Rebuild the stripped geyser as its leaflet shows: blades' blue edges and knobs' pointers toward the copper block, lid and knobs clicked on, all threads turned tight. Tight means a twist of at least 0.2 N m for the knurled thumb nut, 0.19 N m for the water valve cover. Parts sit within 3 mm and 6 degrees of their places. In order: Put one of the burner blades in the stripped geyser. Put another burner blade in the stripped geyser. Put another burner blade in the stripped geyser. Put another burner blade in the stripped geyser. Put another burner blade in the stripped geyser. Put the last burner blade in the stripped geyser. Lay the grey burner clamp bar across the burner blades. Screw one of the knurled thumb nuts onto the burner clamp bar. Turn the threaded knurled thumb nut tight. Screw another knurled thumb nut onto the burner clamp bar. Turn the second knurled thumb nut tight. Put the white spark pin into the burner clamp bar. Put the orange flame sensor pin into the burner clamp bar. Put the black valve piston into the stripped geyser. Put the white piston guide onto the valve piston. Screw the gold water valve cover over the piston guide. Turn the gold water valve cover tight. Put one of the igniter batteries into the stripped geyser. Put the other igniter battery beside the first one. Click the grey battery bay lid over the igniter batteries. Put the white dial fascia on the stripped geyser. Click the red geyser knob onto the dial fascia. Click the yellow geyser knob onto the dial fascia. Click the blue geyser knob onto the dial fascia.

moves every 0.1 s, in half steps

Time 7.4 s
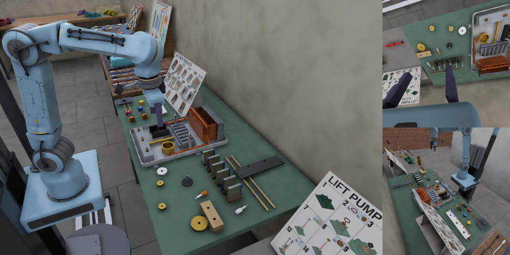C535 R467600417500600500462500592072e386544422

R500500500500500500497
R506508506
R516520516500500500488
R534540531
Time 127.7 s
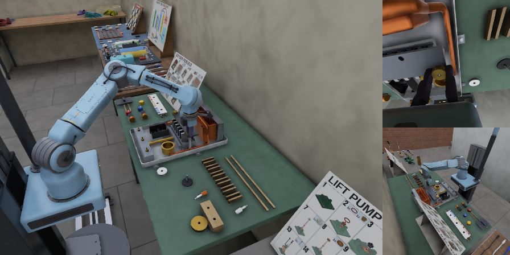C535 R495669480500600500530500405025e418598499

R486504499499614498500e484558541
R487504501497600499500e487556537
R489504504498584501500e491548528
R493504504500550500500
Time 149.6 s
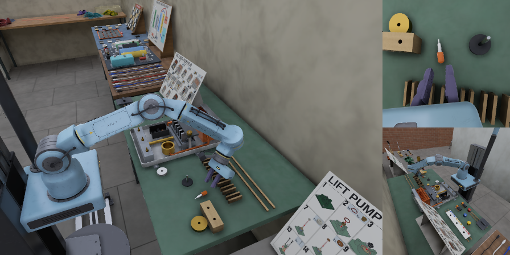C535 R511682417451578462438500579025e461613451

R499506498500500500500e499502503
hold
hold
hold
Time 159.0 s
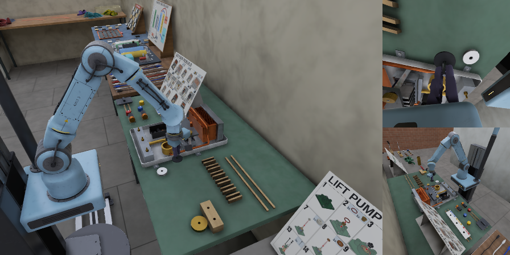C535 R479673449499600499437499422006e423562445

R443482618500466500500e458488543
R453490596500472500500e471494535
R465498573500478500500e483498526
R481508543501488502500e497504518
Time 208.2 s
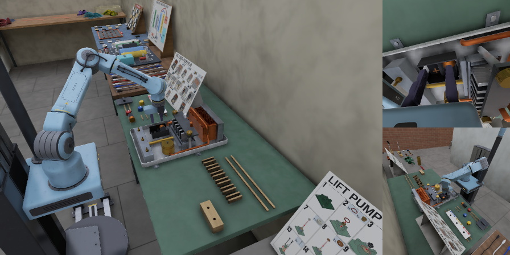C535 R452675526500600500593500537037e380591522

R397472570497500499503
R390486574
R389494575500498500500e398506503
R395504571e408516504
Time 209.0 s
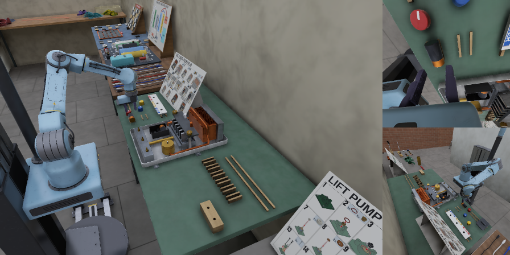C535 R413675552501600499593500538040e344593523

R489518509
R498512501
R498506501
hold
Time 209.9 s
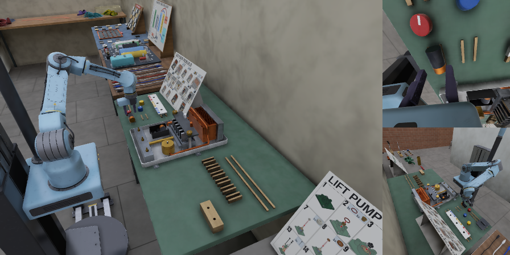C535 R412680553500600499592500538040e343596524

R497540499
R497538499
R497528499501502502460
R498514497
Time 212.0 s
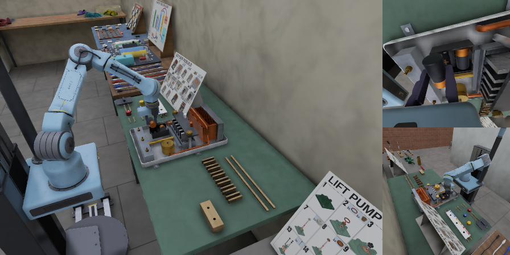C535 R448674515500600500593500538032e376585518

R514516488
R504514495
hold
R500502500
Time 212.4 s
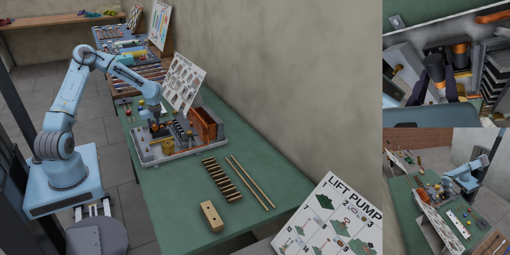C535 R450677513500600500593500538032e379587519

hold
hold
hold
R498506504
R494514506
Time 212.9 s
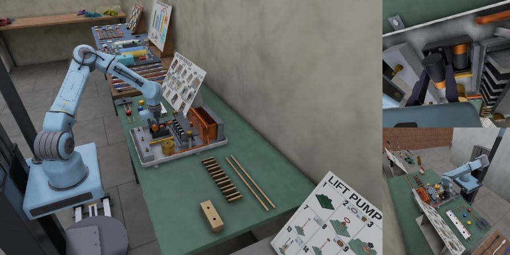C535 R450677514500600500593500537032e379587519

R496522505
R498526501
R500528500500498500500
R500530500
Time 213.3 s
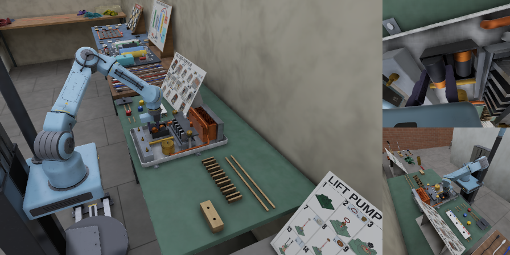C535 R450682514500600500593500538032e380590521

R500524500
R500518500
hold
R500504500
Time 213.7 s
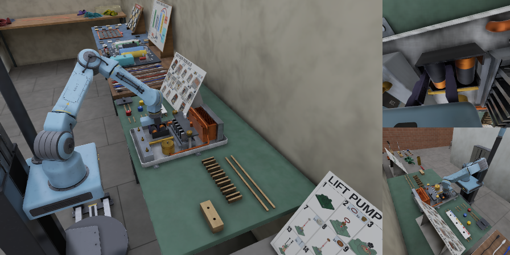C535 R450687514500600500592500538032e381593522

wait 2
R500504500498500501510
R503500501498500501505
R501484502500500500500
R497462506500494500500e483480491
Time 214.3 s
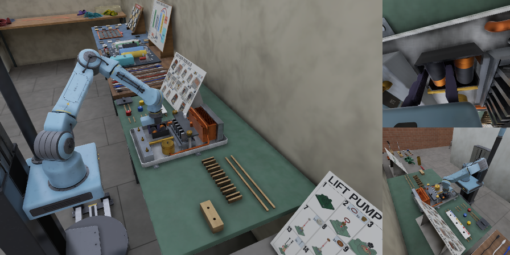C535 R450686514500600499592501538037e381592522

R474448531500468500500
R454452561500440500500
R439466579500422500500
R435482583500416500496
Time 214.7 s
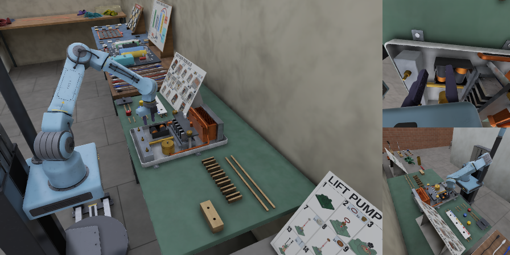C535 R441676526500600499571500571037e372583517

R432488587500412500500e458478487
R430488588500412500495
R431492585500414500500
R431494585500412500500
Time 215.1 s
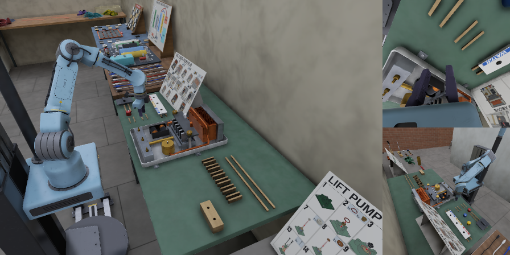C535 R427674545500600499511501599032e364579515

R434494586500414500500
R432496587500412500500e484506504
R433500584500414500500e485512511
R431502585500414500496e491516512
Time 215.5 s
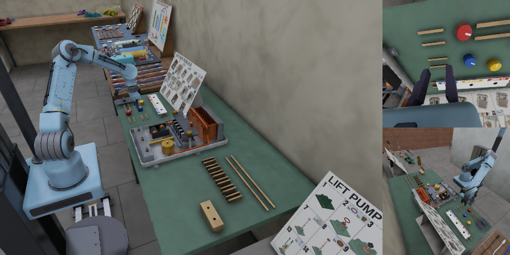C535 R412673564501600499446501584032e361580516

R435504583500414500500e497520515
R435506583500414500495e497526520
R434508586500414500500
R434508586500414500500
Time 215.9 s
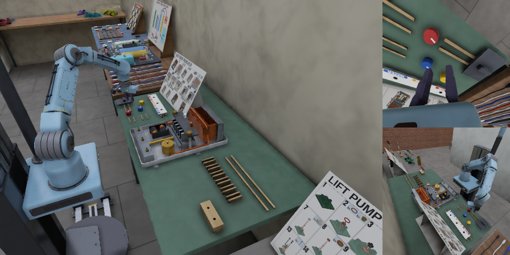C535 R397674583501600499406502533027e361586520

R435508583500416500500
R437510580499418498500
R451508563500432500500
R463508549500450500500
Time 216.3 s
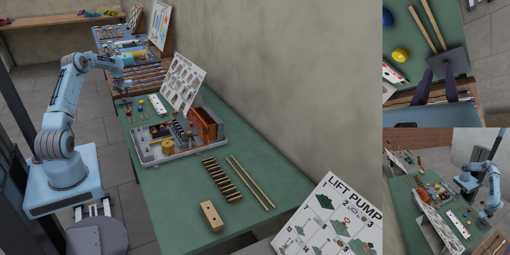C535 R384676600502600499404502474027e362597527

R477514529502470499500
R491520512
R498512501501498502500
R500506500
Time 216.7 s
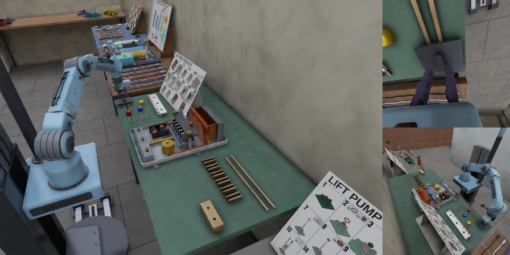C535 R381679604503600500408502460027e362601529

hold
R502502499
hold
hold
hold
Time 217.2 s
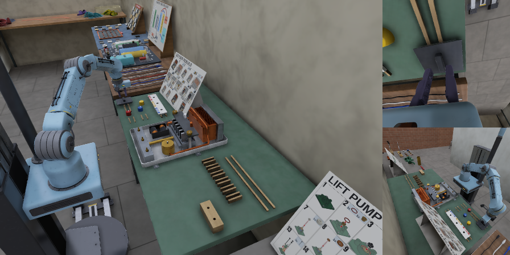C535 R382679604502600500408502460027e362601529

R502510503498502497500
R504522507497504495500
R505534509500504496500
R506536506500504496500
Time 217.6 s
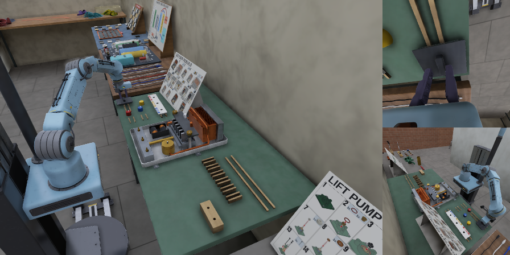C535 R382683605505600499407504462027e362605531

R505532504
R505524504500502500473
R505514501
R507514501
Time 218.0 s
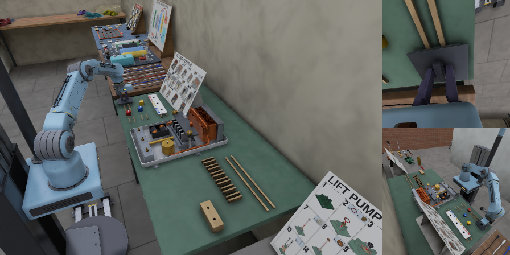C535 R383687606506600499407505464018e362609532

hold
hold
hold
hold
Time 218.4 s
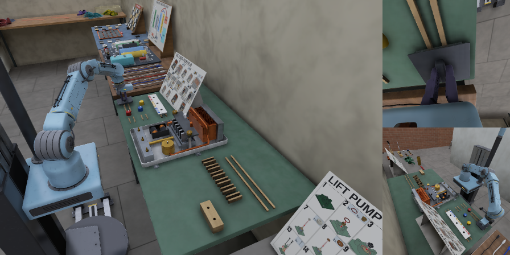C535 R384687606506600499407505464013e363609532

hold
R503492498
R508472491e493480492
R530462460
R552466429500498500500
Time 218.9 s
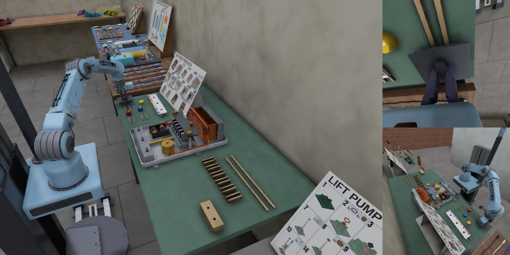C535 R385683604506600498407505464013e362603530

R569472410
R576474399
R581476392498500501500
R583476391e538432446
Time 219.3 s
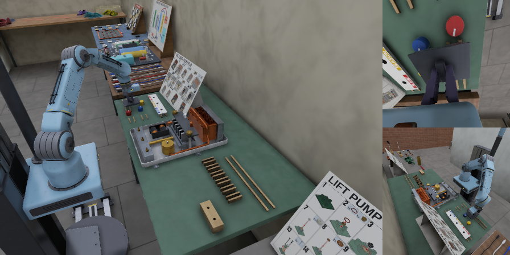C535 R403677580505600499407504463013e370584518

R582480389e538440446
R580482390498498501500e543448446
R583488391e548456447
R584492390e549462449
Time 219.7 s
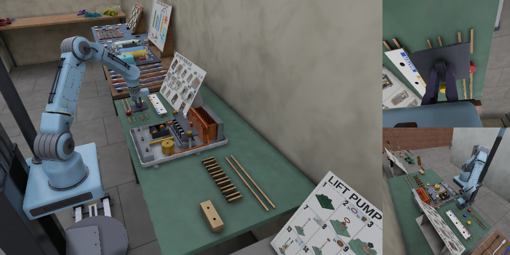C535 R420673556504600498407503462013e379572506

R583494388499500503500e551466448
R582496389e552474450
R582500389e553480451
R577502396e550484455
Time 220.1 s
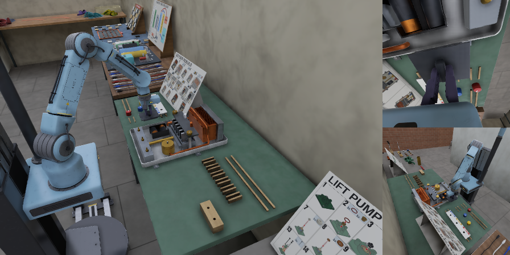C535 R438672531503600498407502462013e390566495

R568502409498498501500e544490461
R550500430
R531506457
R518514478
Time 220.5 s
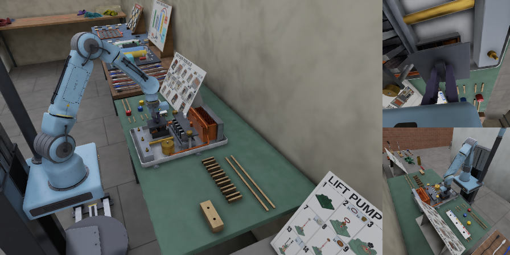C535 R449673515502600497408501462013e398564488

R506518494
hold
R500504500
hold
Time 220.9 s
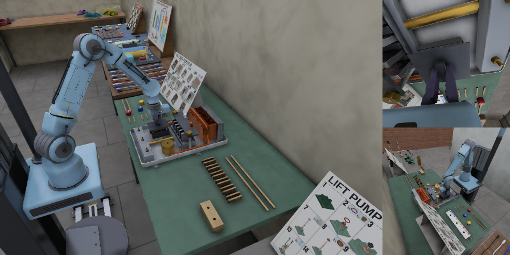C535 R450676514502600497408501461013e400565488

hold
hold
R500506500501500502500
R500514500
R501520502501502502500
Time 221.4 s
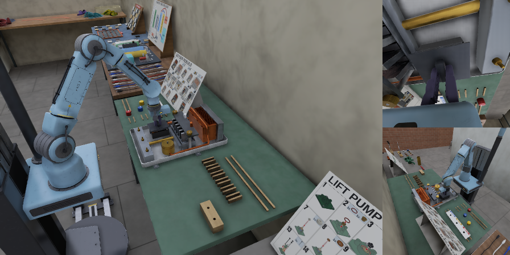C535 R450677514501600498408500461013e401566489

R501520502
R502518499
R499518498
R500516500
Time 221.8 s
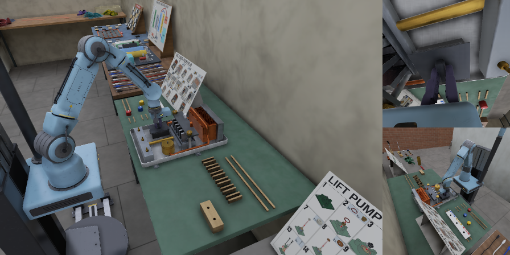C535 R450680514501600498407500462013e403568490

R500516500
hold
R500518500
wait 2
R500506500
R500498500
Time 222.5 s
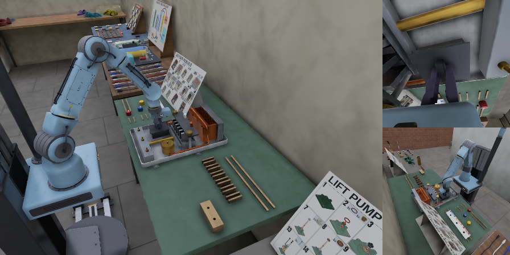C535 R450680514501600498407500462013e403568490

R500496500
R500494500
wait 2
R496494498500500500510
R495492499500500500507
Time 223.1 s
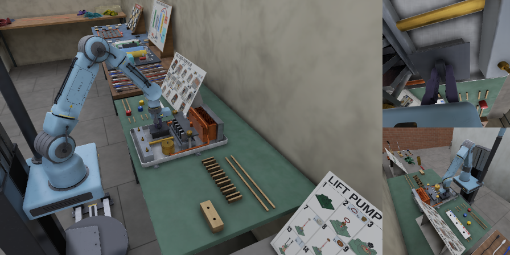C535 R450680514501600498407500462015e403568489

R494476501
R494462510500500500507
R487456549
R477462593500500500517e467508535
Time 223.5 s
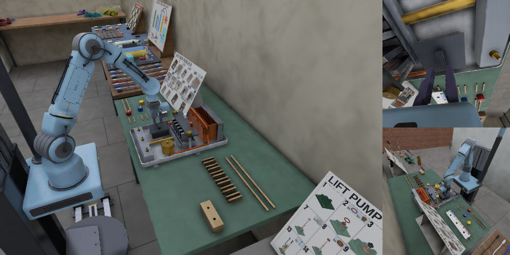C535 R449674516501600499407501463023e399565488

R471478623e467524556
R468490629501500502508e476536562
R468500633
R468506633501500502511
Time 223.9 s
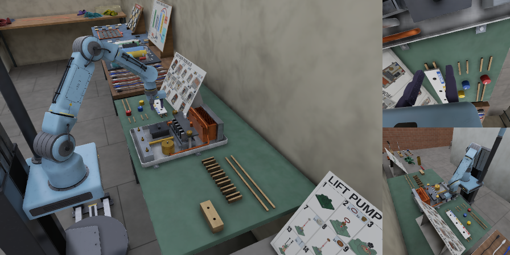C535 R442669547501600499407500462045e393572501

R468514633
R469518631502500499510
R470522625
R475522613503500501505e494586563
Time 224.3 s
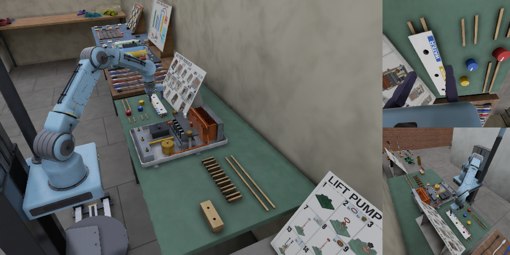C535 R436673575501600499407500462062e392588516

R479520593
R484518569
R492518539
R499520514
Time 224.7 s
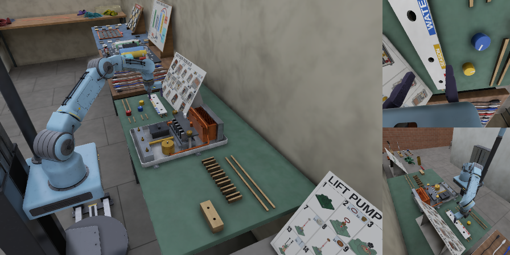C535 R432677591500600499407500462066e391602525

R501514502
R502508499
hold
R500500500
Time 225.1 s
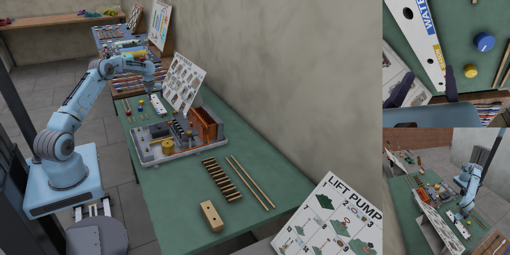C535 R432679591500600500407500462066e392603525

hold
hold
R502510499
R503522498
R503534498498500501500
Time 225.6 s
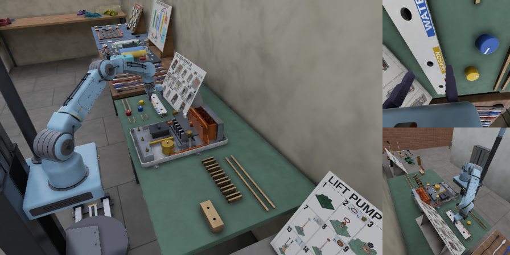C535 R433682591500600500407500462066e392604525

R504538500
R503536501
R503526501500500500460
R504514502500500500460
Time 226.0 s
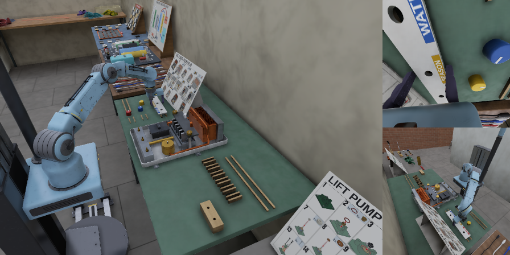C535 R433689591500600499407500462060e393608527

R504504502500500500460
R503500501500500500460
R500500500500500500490
R500500500500500500490
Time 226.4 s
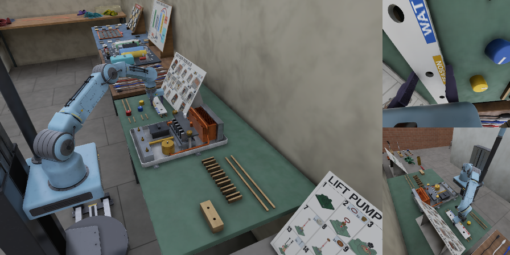C535 R434689591500600499407500462055e394609527

R500500500500500500490
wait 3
R500484491
R500468475
R497460446
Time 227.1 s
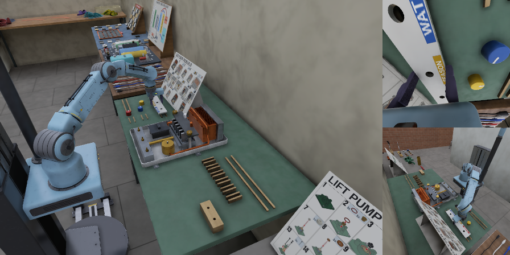C535 R434686589500600499407500462055e393605525

R496462420
R495458399499500498500
R496454385e478400437
R495454374
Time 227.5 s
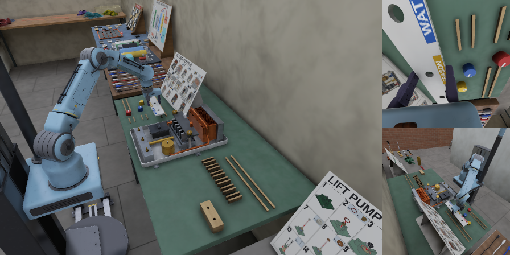C535 R433677568500600499407500462055e390584514

R494456372
R496462371
R496468369
R494476365
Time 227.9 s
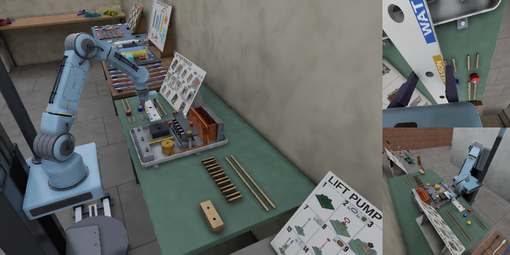C535 R431669540500600499407500462055e387565496

R494484365e490446423
R494492365e492454429
R496500364e499462429
R496504369e503468432
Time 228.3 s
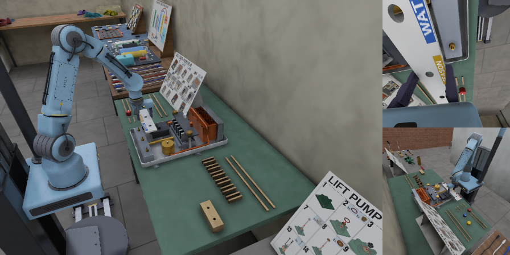C535 R429667510500600499407500462055e386555479

R495506374e503474436
R495504395e502480446
R496504417e502488460
R497508446
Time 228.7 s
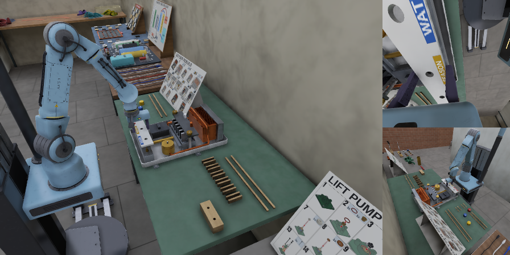C535 R428669487500600499407500462055e386550467

R500516475
R501516493
R502510499
hold
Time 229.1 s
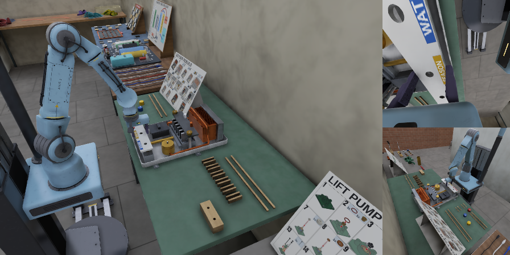C535 R427672484500600499407499462055e389551467

hold
hold
R500500500
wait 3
R502508499
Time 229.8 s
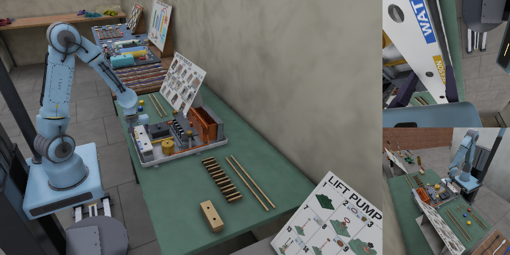C535 R428672484500600499407500462055e389551467

R503520501501500502500
R503528501
R502530499
R499528498
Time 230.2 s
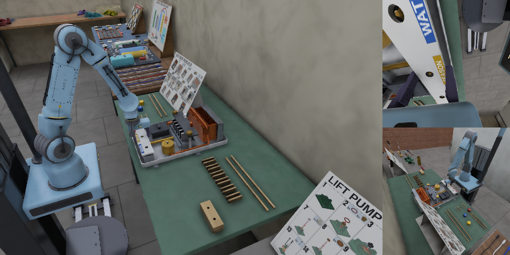C535 R428677484499600499407499462055e394554471

R500522500
R500512500
hold
R500502500
hold
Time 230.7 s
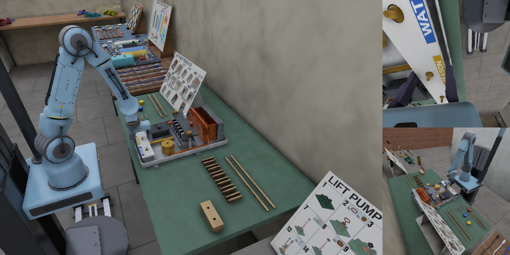C535 R428680484499600499407499462055e396555472

R500504500500500500510
R497502499500500500506
R497498499
R496482500
